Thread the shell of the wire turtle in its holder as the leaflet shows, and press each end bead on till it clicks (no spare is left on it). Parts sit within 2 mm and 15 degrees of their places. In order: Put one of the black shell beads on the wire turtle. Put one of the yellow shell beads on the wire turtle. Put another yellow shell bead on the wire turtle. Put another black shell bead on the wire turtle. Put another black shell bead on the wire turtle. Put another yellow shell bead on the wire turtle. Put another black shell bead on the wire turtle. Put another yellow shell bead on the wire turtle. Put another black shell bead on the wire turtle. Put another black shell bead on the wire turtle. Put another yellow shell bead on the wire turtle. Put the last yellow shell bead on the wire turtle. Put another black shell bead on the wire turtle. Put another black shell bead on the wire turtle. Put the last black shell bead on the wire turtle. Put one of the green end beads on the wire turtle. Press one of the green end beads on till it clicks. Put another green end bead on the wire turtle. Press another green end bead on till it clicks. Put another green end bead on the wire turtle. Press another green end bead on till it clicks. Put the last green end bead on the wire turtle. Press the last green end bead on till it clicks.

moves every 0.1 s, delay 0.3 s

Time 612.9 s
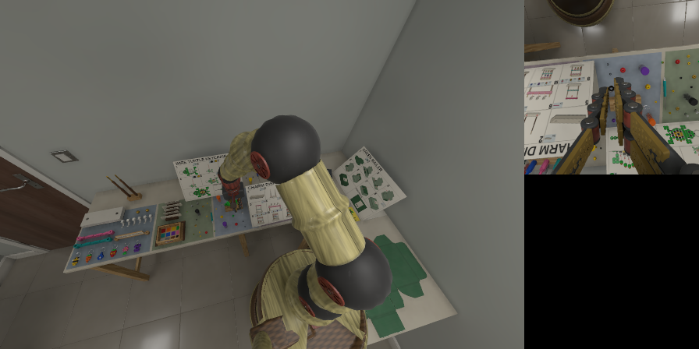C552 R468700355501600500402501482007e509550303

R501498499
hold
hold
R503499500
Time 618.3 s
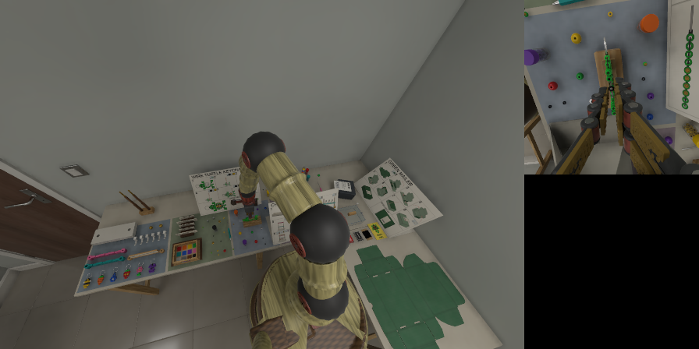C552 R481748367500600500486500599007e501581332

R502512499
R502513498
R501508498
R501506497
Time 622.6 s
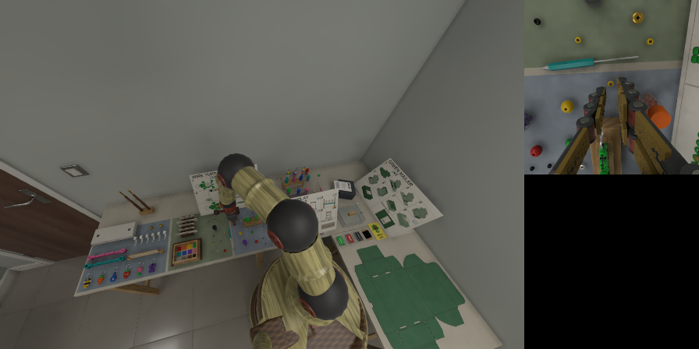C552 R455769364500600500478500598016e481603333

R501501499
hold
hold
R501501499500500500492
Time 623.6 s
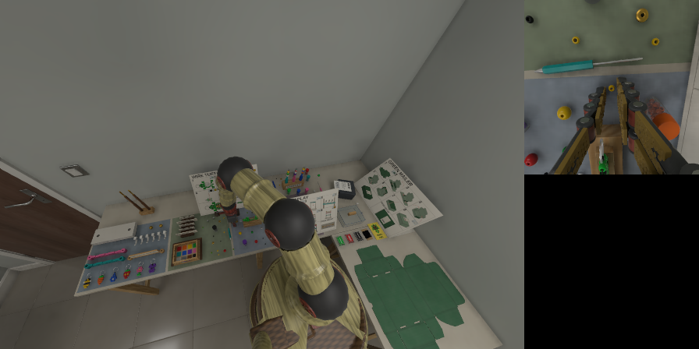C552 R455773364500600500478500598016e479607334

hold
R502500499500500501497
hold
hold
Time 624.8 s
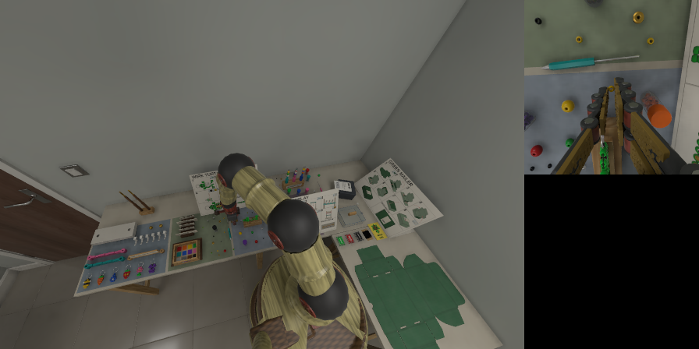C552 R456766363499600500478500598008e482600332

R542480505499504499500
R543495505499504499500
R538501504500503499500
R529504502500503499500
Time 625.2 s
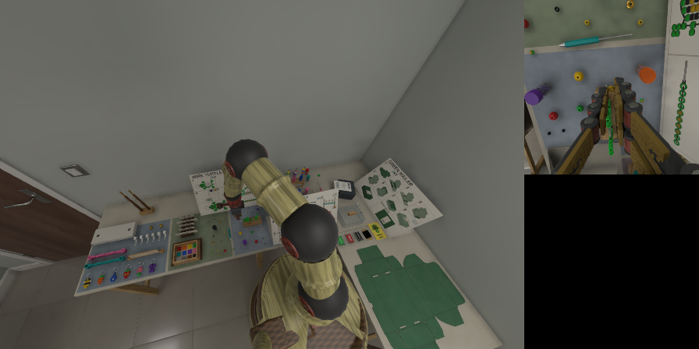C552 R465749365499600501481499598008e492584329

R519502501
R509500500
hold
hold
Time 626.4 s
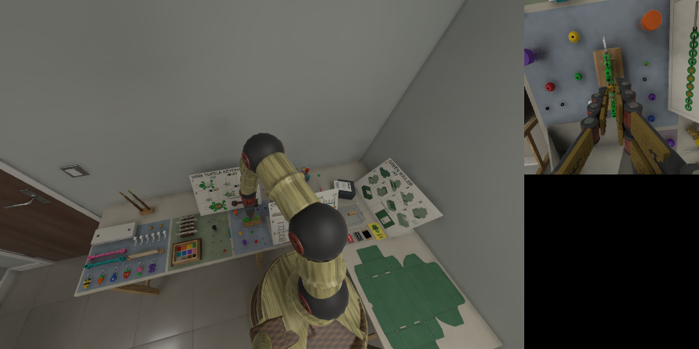C552 R482751367500600500486500599008e500584333

hold
hold
R502499499
hold
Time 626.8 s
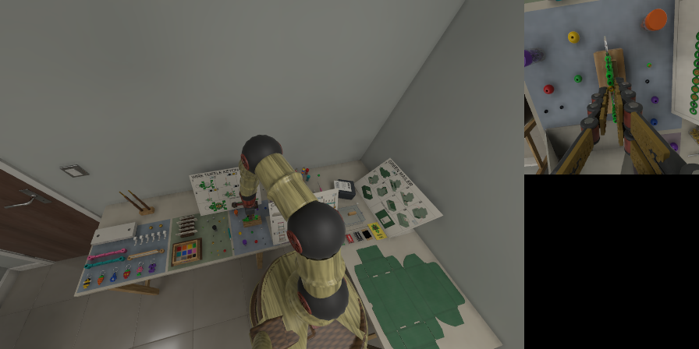C552 R482754366500600500486500599008e500586334

hold
hold
R501498500500500500508
hold
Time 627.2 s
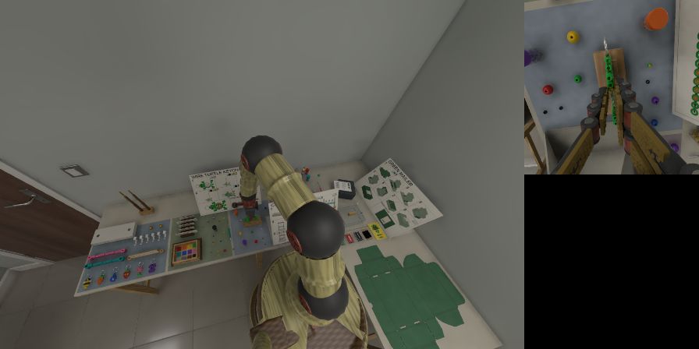C552 R482755366500600500486500599008e500587335

hold
R501499499
hold
hold
R501496499
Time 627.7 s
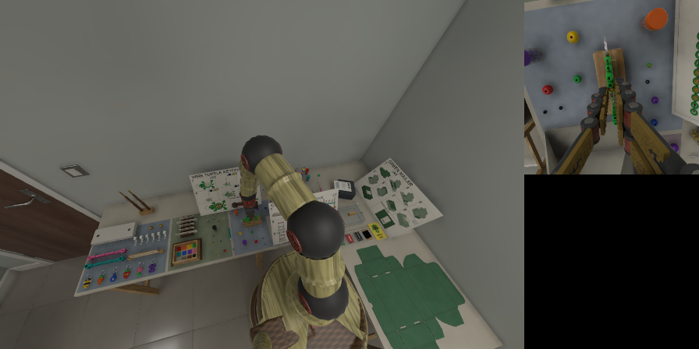C552 R482754366500600500486500599008e500587335

R501488499
R499479498500499500500
R488477488500493500500
R475482475500486500500
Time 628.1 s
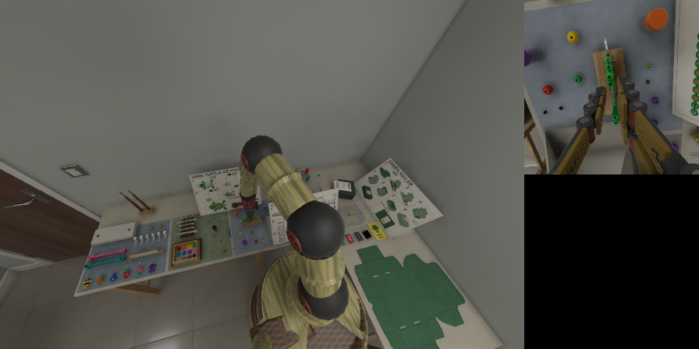C552 R482754366500600500486500599016e499586334

R463489466500481500500
R458493461500478500500
R453498457499475501500
R450502454499472501500
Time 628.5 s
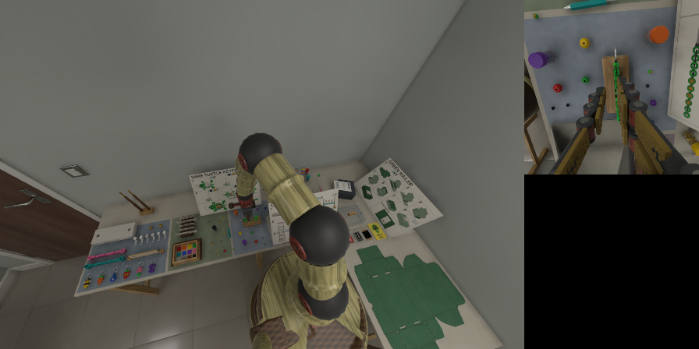C552 R476747361500600500477500597016e497580328

R449509453499472501500
R450515454500473501500
R456523458499476501500
R463529465499479501500
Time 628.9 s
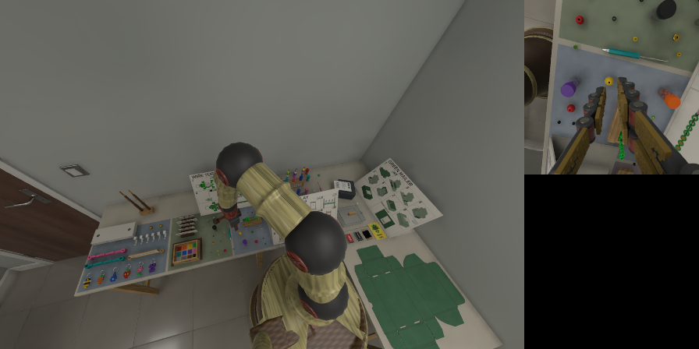C552 R458746345500600500446500584016e485579318

R473534475499485501500
R482536483500490501500
R492530491500495501500
R498521496
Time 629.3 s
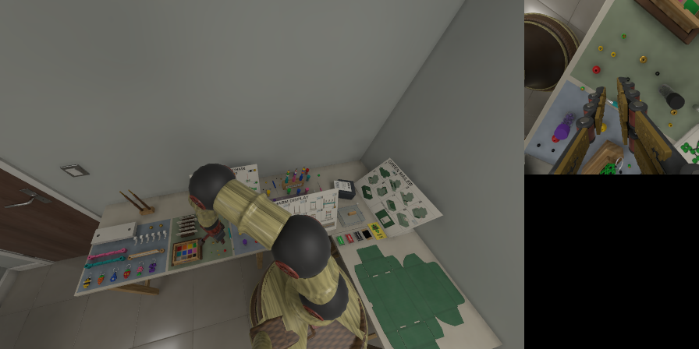C552 R440755329501600500421500561016e471587309

R501509499
R502503499
hold
hold
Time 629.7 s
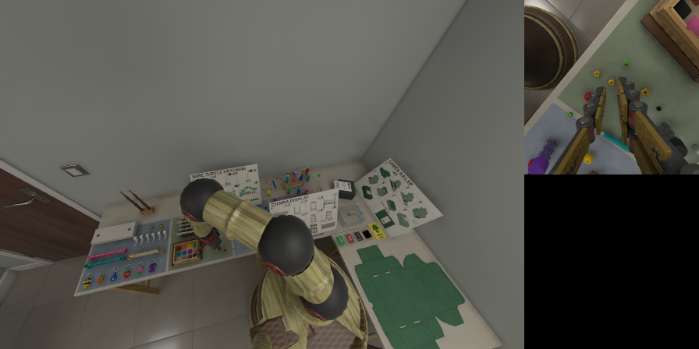C552 R435767325501600501415500553016e464598307

R501506499
R501513499
R502514499
R501508500
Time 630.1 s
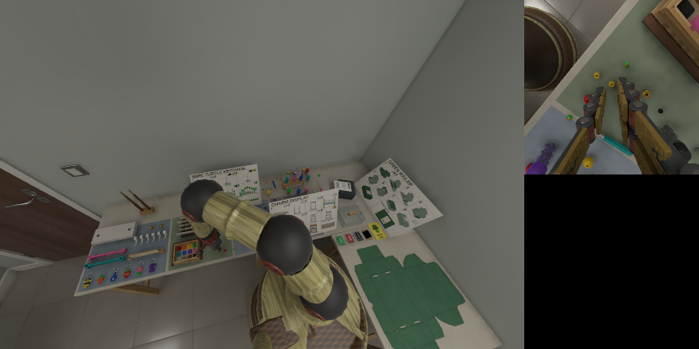C552 R435769324500600500415500553016e463600308

hold
R502501499
hold
R502501499500500500492
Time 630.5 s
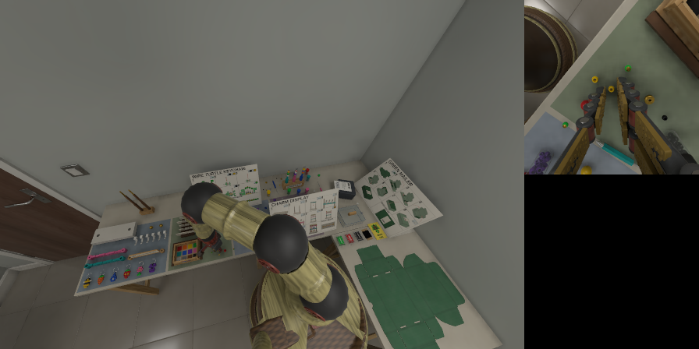C552 R435773324500600500415500553016e462604308

hold
hold
hold
hold
hold
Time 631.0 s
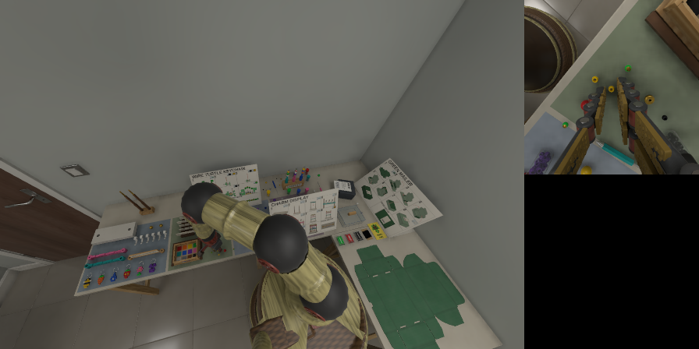C552 R434773325500600500415500553016e461604309

R501500500500500500497
hold
hold
R502500499
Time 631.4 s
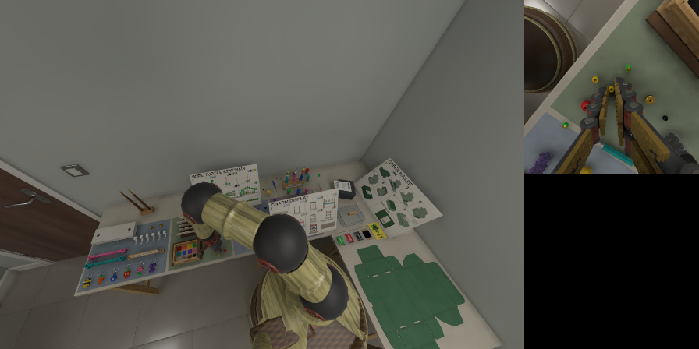C552 R435774324500600500415500553008e461604309

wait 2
R503488500
R504475501500501500500
R508460506500504501500
R515453511500507500500
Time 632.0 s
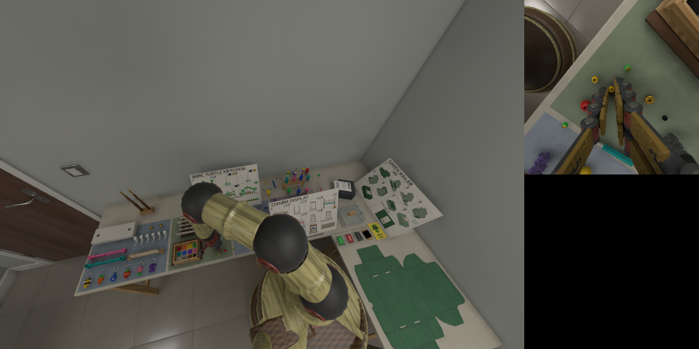C552 R435774325500600500415500553008e461604309

R526451521500512500500
R534456530500517500500
R543467538499522499500
R547477542499524499500
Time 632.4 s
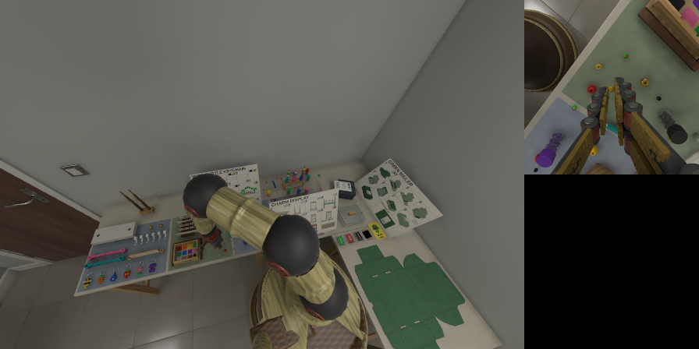C552 R438761327499600500418499558008e468592308

R549487543500526499500
R549493543500526499500
R547499541500525499500
R544503538500523499500
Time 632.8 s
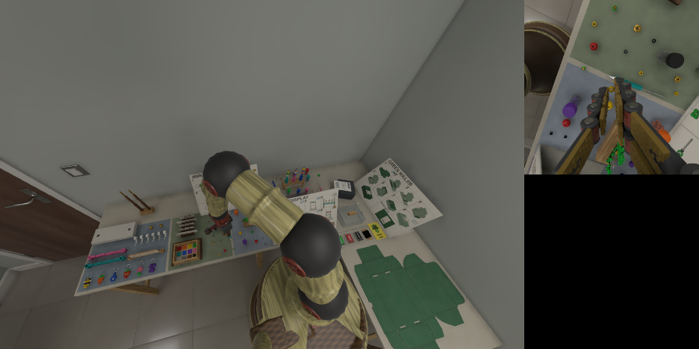C552 R453747341499600499437500578008e482580316

R539506533501520499500
R533506528501517499500
R524505521501512499500
R516503514501508499500
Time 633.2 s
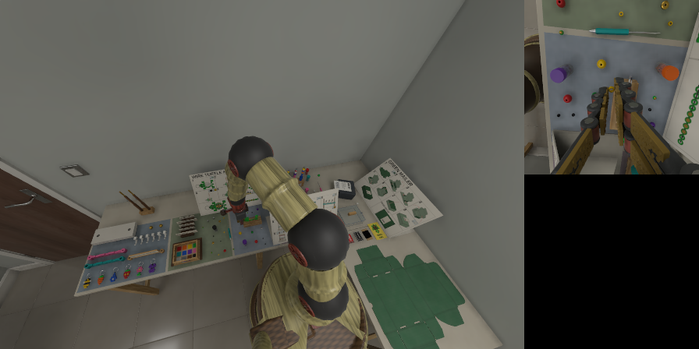C552 R471746357499600499467501594008e494579326

R509502506
R504499502
hold
R501498500
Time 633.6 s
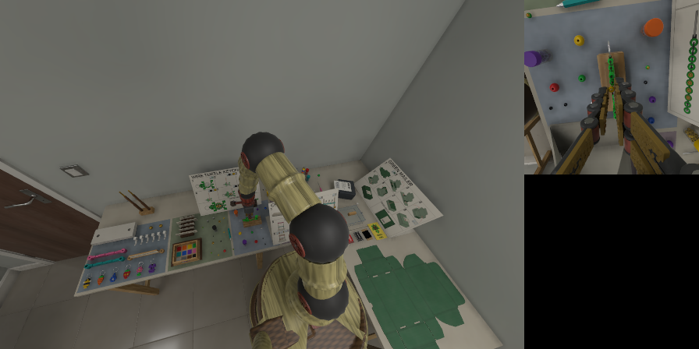C552 R481749366499600499485501599008e500582332

hold
R501501500
R501506500
R501509499
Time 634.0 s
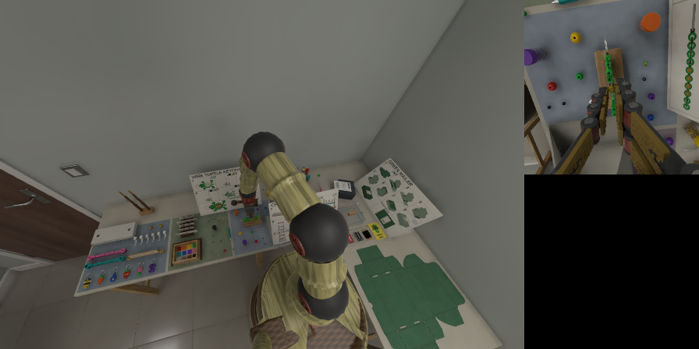C552 R482749367500600500486500599008e501582333

R500508498
R500506498
R501505498
R502504499
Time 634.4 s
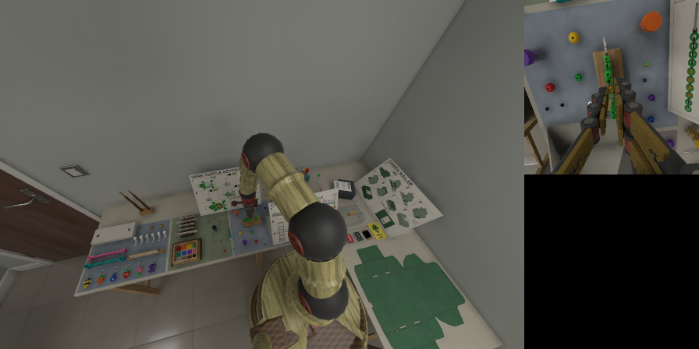C552 R481751367500600500486500599008e500584334

hold
hold
R501499499
hold
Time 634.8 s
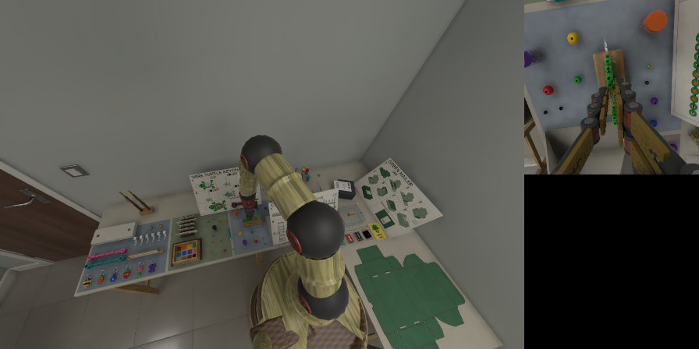C552 R481754366500600500486500599008e499586335

hold
hold
R501498499500500500508
hold
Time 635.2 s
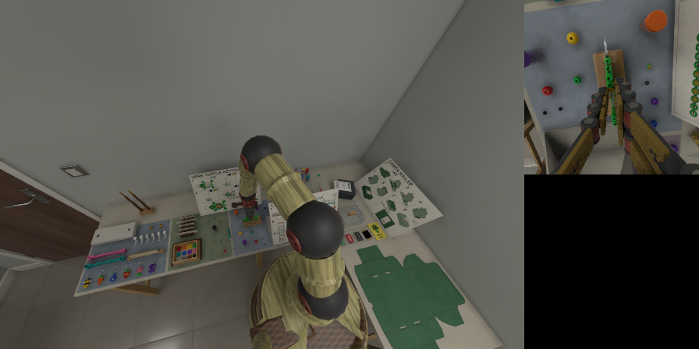C552 R481755366500600500486500599008e499587335

hold
hold
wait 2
R502493500
R502483500
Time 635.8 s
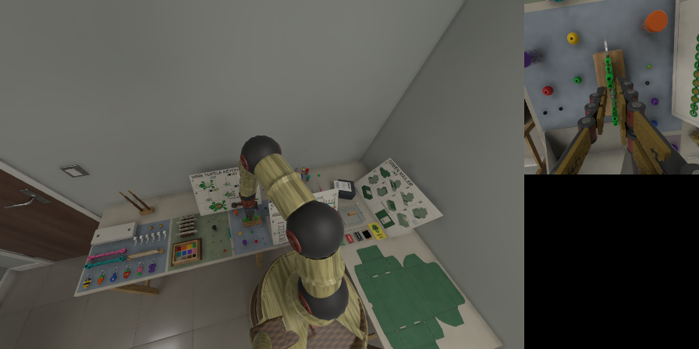C552 R481754366500600500486500599016e499587335

R507478493500501500500
R518482479500502500500
R528493467500503500500
R534504460500504500500
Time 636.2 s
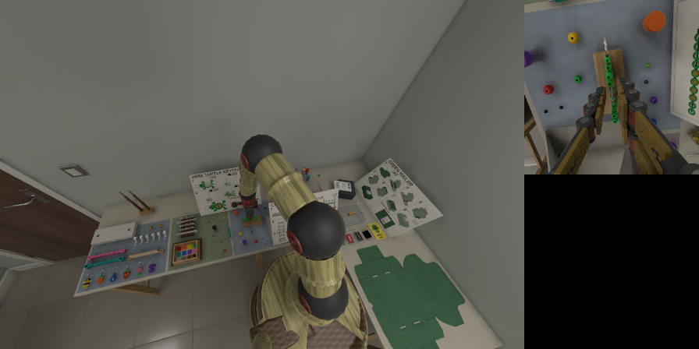C552 R481752366500600500486500599016e500585333

R535516459500504500500
R533526461499504500500
R527533469499503500500
R519536478500502500500
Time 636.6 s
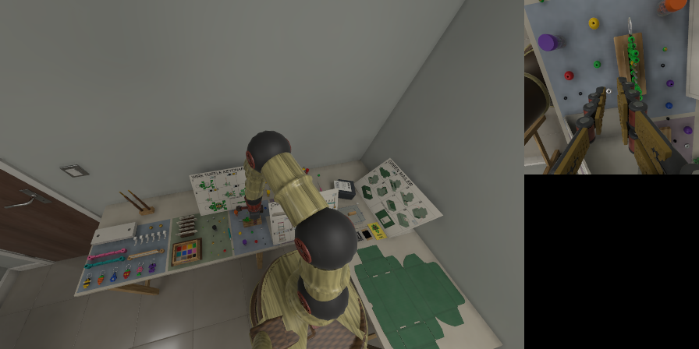C552 R490749356500600501490499599016e504579330

R512532486
R507524492500501500500
R503513497
R502505499
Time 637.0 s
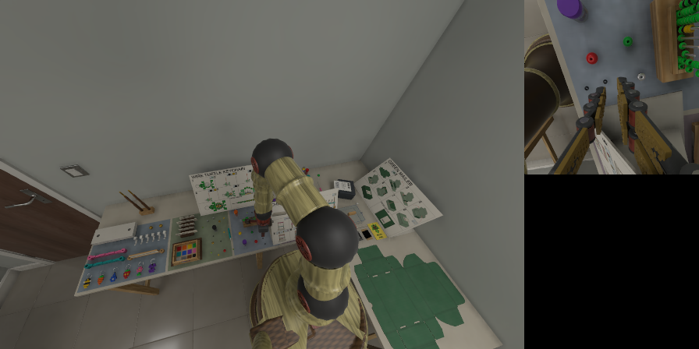C552 R501761343500600500494500600016e506588332

R501500500
hold
hold
R501506499
